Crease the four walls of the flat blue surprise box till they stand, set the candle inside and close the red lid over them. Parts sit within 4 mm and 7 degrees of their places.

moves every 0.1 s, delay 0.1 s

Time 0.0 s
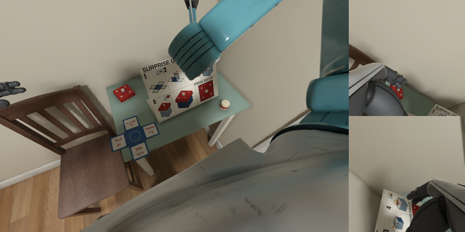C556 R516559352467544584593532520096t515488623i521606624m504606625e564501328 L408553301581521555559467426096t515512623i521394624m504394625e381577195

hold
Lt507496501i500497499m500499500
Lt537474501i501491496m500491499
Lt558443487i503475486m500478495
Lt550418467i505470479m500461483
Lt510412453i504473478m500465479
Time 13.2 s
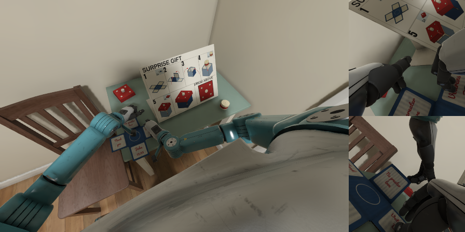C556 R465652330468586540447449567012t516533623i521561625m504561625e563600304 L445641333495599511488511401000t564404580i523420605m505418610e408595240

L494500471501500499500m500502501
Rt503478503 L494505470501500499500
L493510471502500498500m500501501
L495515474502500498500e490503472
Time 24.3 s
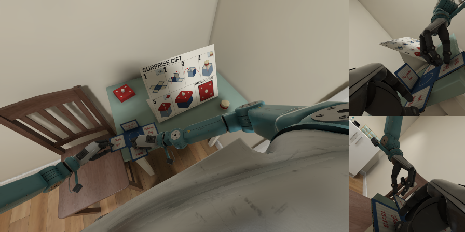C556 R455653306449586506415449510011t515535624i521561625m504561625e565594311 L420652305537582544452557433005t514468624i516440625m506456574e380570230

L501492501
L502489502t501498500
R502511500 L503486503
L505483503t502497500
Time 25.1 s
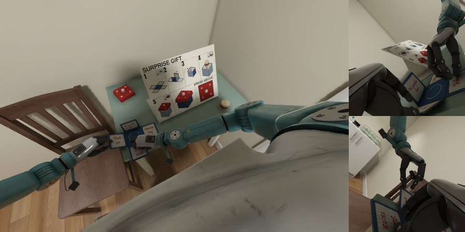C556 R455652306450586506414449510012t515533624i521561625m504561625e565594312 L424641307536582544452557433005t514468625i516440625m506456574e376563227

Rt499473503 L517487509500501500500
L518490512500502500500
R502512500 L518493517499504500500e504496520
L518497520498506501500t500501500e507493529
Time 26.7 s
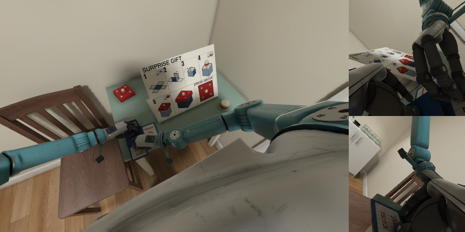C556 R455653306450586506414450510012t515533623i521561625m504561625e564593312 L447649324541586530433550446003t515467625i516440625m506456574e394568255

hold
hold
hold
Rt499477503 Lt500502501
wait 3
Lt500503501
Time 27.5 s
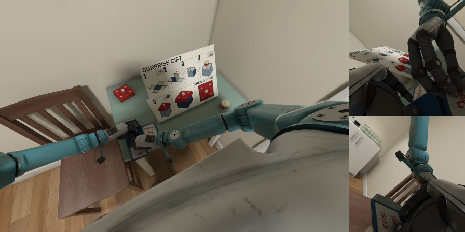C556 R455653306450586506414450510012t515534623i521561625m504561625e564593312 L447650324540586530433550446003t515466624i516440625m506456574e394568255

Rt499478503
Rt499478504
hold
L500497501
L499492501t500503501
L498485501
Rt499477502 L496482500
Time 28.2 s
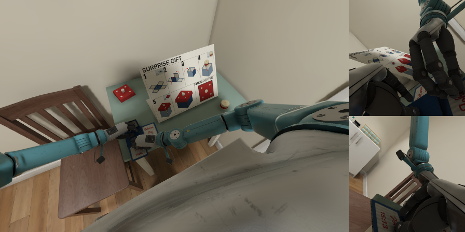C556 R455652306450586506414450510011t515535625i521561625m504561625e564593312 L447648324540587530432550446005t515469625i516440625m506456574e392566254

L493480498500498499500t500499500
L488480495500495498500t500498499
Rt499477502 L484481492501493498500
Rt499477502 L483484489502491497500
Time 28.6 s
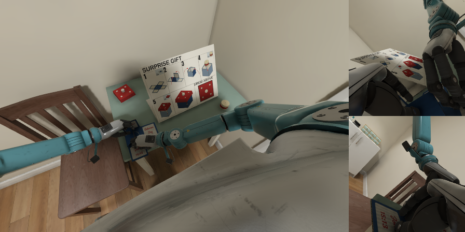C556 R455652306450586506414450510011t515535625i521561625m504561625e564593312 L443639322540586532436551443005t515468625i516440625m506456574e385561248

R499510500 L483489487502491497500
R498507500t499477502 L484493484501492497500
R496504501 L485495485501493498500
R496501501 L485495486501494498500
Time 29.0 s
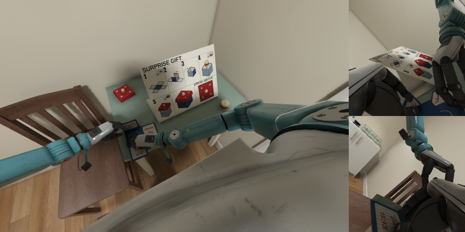C556 R454652306450586506414450510014t515531624i521561625m504561625e563593313 L437634317538584539445555437004t515467624i516440625m506456574e378562235

R496497501500500500500t499482501 L490492490501496498500
R496493500t499486501 L496488496
R498494500t499491501 L500490500
Rt500499500
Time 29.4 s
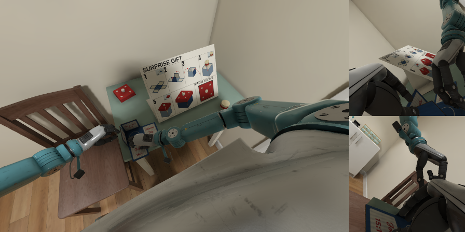C556 R453649306450587506414450510030t514516626i521561625m504561625e562591315 L433630313538583542449556435004t515467624i516440625m506456574e376561229

R500499500t500514499
Rt501517498
Rt501514499
hold
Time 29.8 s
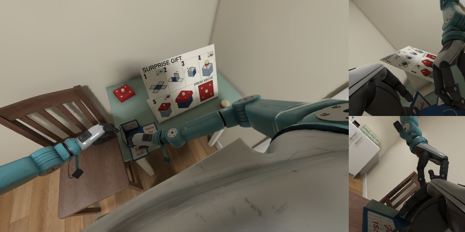C556 R453649306450587506414450510018t515528625i521561625m504561625e562591315 L433630313538583542449556435004t515467624i516440625m506456574e376560229

hold
hold
L501501500
hold
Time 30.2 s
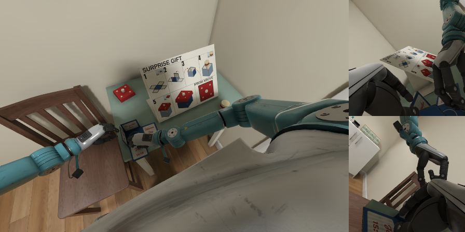C556 R453649306450587506414450510013t516533625i521561625m504561625e562591315 L434630313538583542449556435004t515467624i516440625m506456574e376560229

hold
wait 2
Le500505495
Le501511490
Le502514488
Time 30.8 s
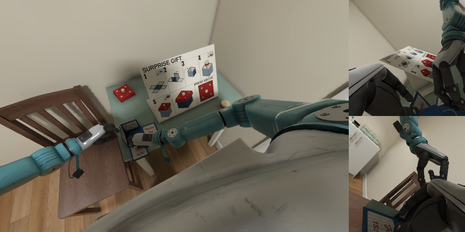C556 R452649306450587506414450510013t516533625i521561625m504561625e562591315 L434630313538583542449556435004t515467624i516440625m506456574e376563227

Le502513489
Le502513489
Le503512490
Le504512491
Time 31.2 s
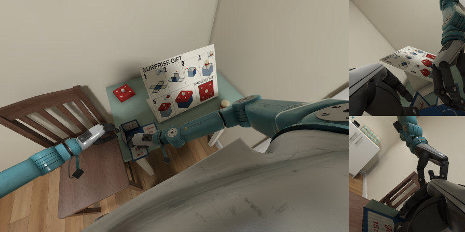C556 R453649306450587506414450510013t516533625i521561625m504561625e562591315 L434630313538583542449556435004t515467624i516440625m506456574e377568223

Le504512491
Le504512491
Le504512492
Le505512492
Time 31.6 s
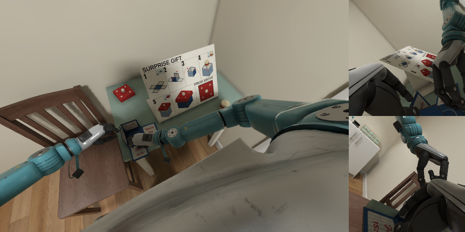C556 R453649306450587506414450510013t516533625i521561625m504561625e562591315 L434630313538583542449556435004t515467624i516440625m506456574e379573219

Le506513492
Le507514491
Le508515491
Le510516491
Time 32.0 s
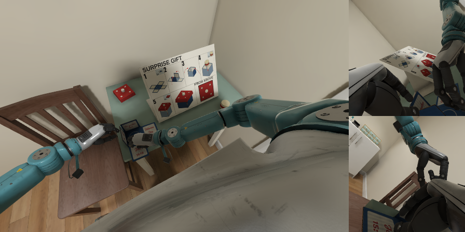C556 R453649306450587506414450510013t516533625i521561625m504561625e562591315 L434630313538583542449556435004t515467624i516440625m506456574e381578216

Le512517491
L501500500e514519491
Le516521491
L500500500e517521491
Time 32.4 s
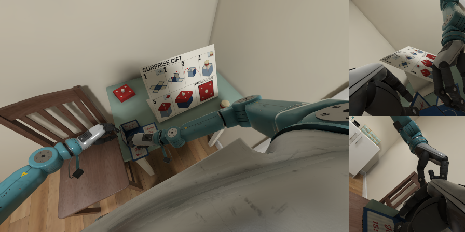C556 R453649306450587506414450510013t516533625i521561625m504561625e562591315 L434630313538583542449556435004t515467624i516440625m506456574e387586212

Le511513495
hold
L500500500
hold
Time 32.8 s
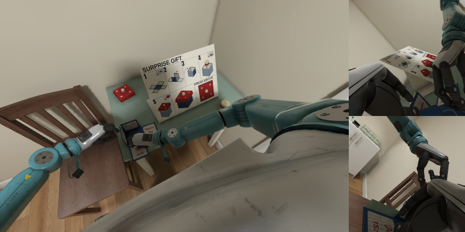C556 R453649306450587506414450510013t516533625i521561625m504561625e562591315 L434630313538583542449556435004t515467624i516440625m506456574e390590211

hold
R504498511500503500500 L505500496500497499500
R508496523500506500500 L511499491499494498500
R511495532500508500500 L517500487498491497500
R512495534500510500500e510492505 L521501486499489496500e492491489
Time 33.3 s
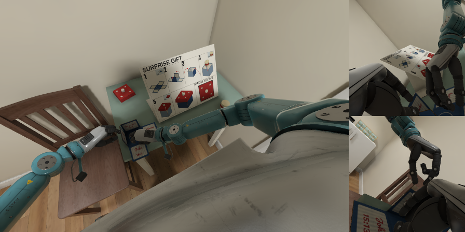C556 R455647314451587510415450516013t516533625i521561625m504561625e565589316 L438630310536582543456556430004t515467624i516440625m506456574e388588207

R511496532500509500500 L520502487499490496500e502501487
R509497525500507500500 L518502489500492496500e517517482
R508499522500507500500 L517503491500493497500
R507499522500507500500 L519506490499492497500
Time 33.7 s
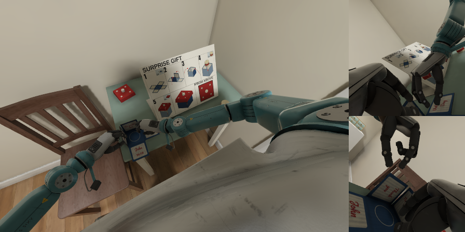C556 R460646326452587515418450526013t516533625i521561625m504561625e569587317 L446631305535581547468558425004t515467624i516440625m506456574e394593200

R508501524500507500500 L523508488499490497500e561537468
R508505521500505500500 L526512485498488496500e576535465
R505510511 L526514484498487496500e582526467
R501513503 L526515485498487496500e581515472
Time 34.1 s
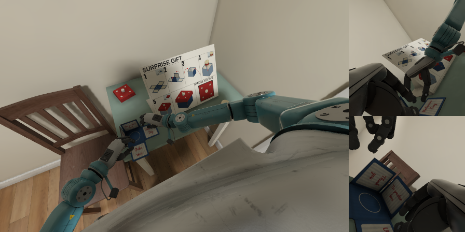C556 R463648334453587518419450532013t516533625i521561625m504561625e570588316 L456635300532580551484557420004t515467624i516440625m506456574e422606186

R499513500 L524516487498487496500e577506477
R500511500 L522516488499488496500e565499483
R501509499 L519516490499490497500e546496488
R502508499 L513517493499493498500
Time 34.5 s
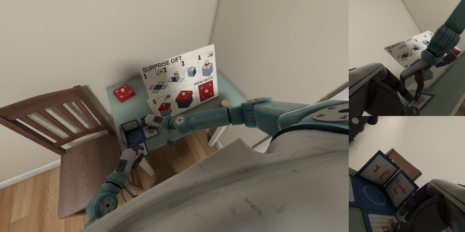C556 R462652334453586518420450532011t516535624i521561625m504561625e569591313 L464642295528579554501556417004t515467624i516440625m506456574e448607178

R502510499t499498500 L506517497
R501510500t499495501 L501514500
Rt499492502 L499507501
Rt499489503
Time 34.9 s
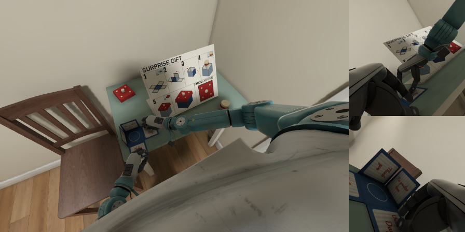C556 R463654334453586518420450532005t516541622i521561625m504561625e569592312 L466647294527579555504556417004t515467624i516440625m506456574e448607179

Rt498487503
Rt498486504
Rt498484504 L499501501
R500507500t498483504 L499507502
R500507500500501499500t498482504 L498513503
Rt498480504 L497514504
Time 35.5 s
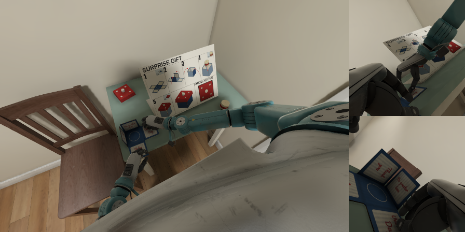C556 R463654334453586518420449532006t516540622i521561625m504561625e569592312 L466649294527579555504556417004t515467624i516440625m506456574e446608180

Rt498479504 L497512505
Rt498478504 L497508506
Rt498477504 L497504507
Rt498477504 L497500508
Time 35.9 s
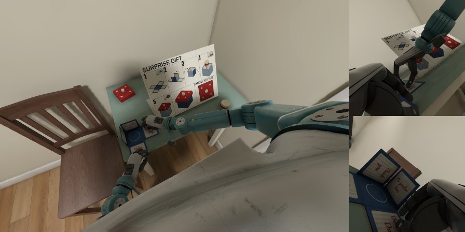C556 R463653334453586519420450532007t516538622i521561625m504561625e569592312 L465653296527579555504556417004t515467624i516440625m506456574e443609183

Rt498476504 L497500507
R501509500t498475504 L498499505
Rt497474504 L498497503t500499500
Rt497474504 L499494502
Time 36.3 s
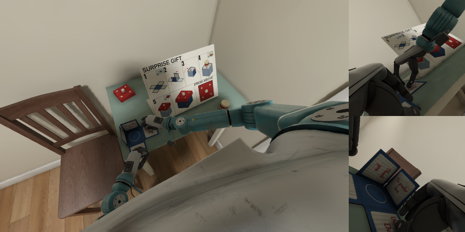C556 R463653335453586519420449532009t516537623i521561625m504561625e569592312 L464653298527579554504556417005t516468624i516440625m506456574e443609184

R501510499t497474503 L499491502
Rt497473503 L499488503t499497500
L498485504
Rt498473503 L497483507
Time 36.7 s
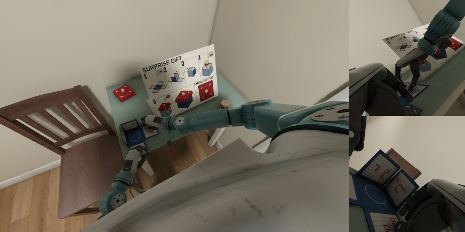C556 R462653334453586519420449532010t515536624i521561625m504561625e569592313 L464648299527579554504556417006t516469625i516440625m506456574e448609183

R502511500t498472503 L496483509t499496499
L495483512t498496499
L494483514t498495498
R502512500 L492484518
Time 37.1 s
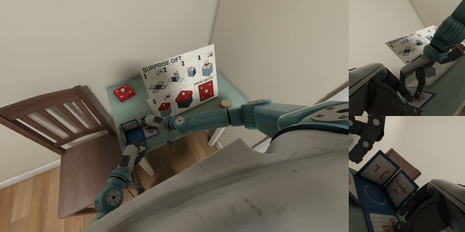C556 R462652335453586519420449532011t515535625i521561625m504561625e569592313 L462641302527579554504555417006t516469625i516440625m506456574e453609186

L492487520
Rt498473502 L490490521500500502500t497497499
L487493521499500503500
R501512500 L485497522498500504500t497501500e494505523
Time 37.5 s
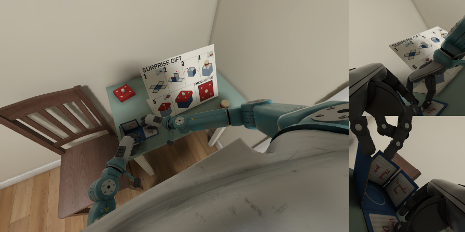C556 R462652335453586519420449532011t515534625i521561625m504561625e569592313 L459635309526580554503556417000t516463623i516440625m506456574e455611194

Rt498473501 L485500522498500504500t497502501e486505522
L485505521498501505500t498503501e485504522
L486509521497501506500t499503501e489502522
L489513520497500506500t500502501e491501521
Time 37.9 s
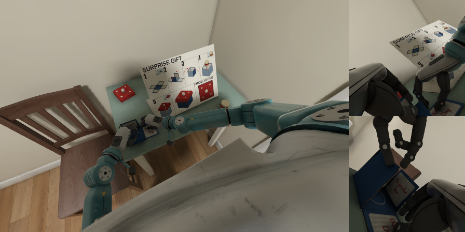C556 R462652335453586519420450533012t516533623i521561625m504561625e568591313 L452636318521583552499553415002t513465624i516440625m506456574e450612204

L492516519498500505500t500502501e490501518
Rt497475503 L495519515498500504500t501501500e489501514
L496520511498500503500t501501500e491500510
R501511499t497476503 L497519507t501501500e493500506
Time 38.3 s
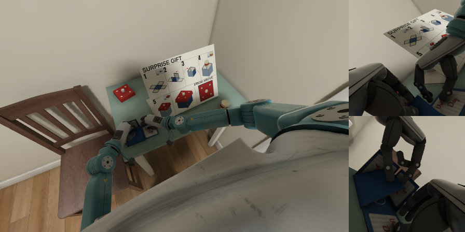C556 R462652335453586519420449533013t515533623i521561625m504561625e568591313 L449643325515586549495550414004t514467625i516440625m506456574e446613210

L498517504t501501500e494500503
L499514502
Rt498477504 L500512501t501501500
L500508501
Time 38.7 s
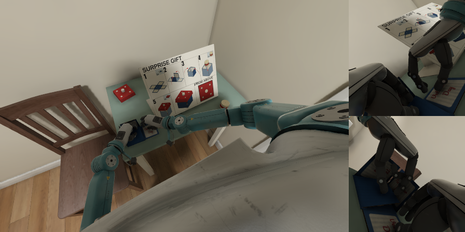C556 R462652335453586519420450533013t515533623i521561625m504561625e568591313 L449649326514586548495550413003t515467624i516440625m506456574e444613211

hold
R501512500t498477503 L499502501
hold
Lt500502501
Rt499477502 Lt500503501
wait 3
